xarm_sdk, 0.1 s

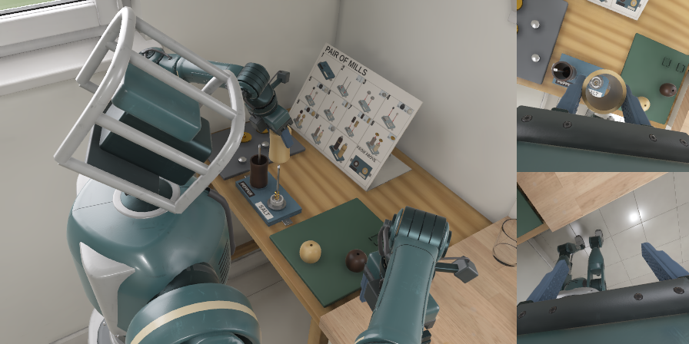R 333 -250 325, 0 0 -100, 0 -100 0, 110. L 382 328 258, 41 13 -90, 34 -94 1, 52. Base. Camera 15 -558 977, 25 71 -66, 95 -32 2
right.set_servo_cartesian([333.2, -249.8, 324.6, -180.0, 0.0, 0.0])
right.set_gripper_position(850)
left.set_servo_cartesian([382.4, 328.5, 258.4, 179.3, -25.3, 19.9])
left.set_gripper_position(400)
base.move(0.0, 0.0, 0.0)

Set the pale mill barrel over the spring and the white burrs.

right.set_servo_cartesian([333.2, -249.9, 324.5, -180.0, 0.0, 0.0])
left.set_servo_cartesian([383.3, 328.2, 251.4, 179.3, -25.3, 19.9])
left.set_gripper_position(327)
base.move(0.0, 0.1, 0.0)
